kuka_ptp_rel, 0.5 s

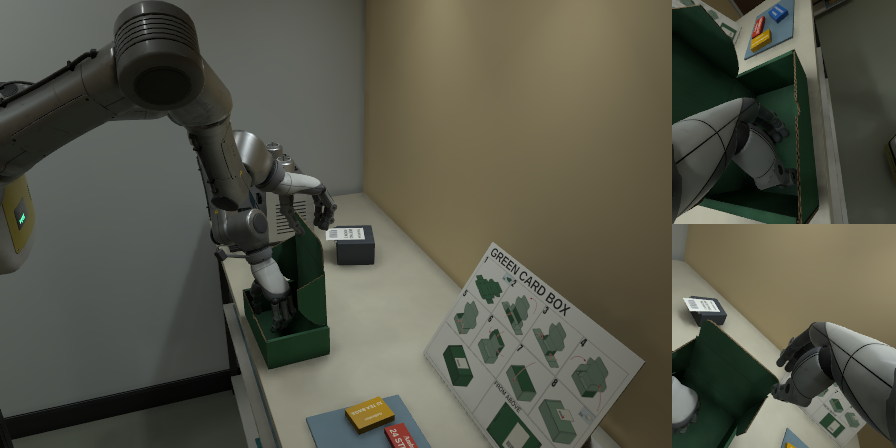R joints 116 50 -134 119 25 -40 123, 663 -97 1138, 18 2 -98, 96 21 18, 28, tips 15 29 134, 25 73 136, 6 73 136, -12 73 131. L joints 88 27 -132 93 34 -12 74, 580 19 846, -11 18 -98, -48 85 21, 52, tips 13 -17 134, 25 -85 136, 7 -85 136, -12 -85 132. Torso joints 840. Base. Camera 377 -1119 1651, 29 85 -43, 95 -32 -1

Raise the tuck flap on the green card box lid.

R: PTP_REL {A1 -1.72, A2 -0.81, A3 2.36, A4 -0.36, A5 1.09, A6 -1.92, A7 -1.66}
L: PTP_REL {A1 0.00, A2 0.18, A3 0.10, A4 0.20, A5 -0.13, A6 -0.11, A7 0.00}
L: GRIP(62.2)
L: SET_middle({middle_x -0.3, middle_y -1.0, middle_z 0.2})
